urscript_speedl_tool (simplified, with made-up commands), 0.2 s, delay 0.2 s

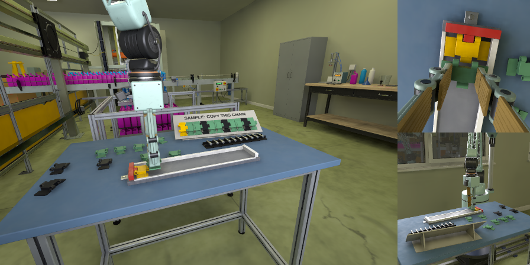R -157 259 562, -1 100 0, -31 -1 95, 41. Camera 324, -1 31 95, 100 3 0

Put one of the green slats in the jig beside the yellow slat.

speedl(in_tool([0.000, 0.006, 0.060, 0.00, 0.00, 0.00]), a=5)
rq_move(211)
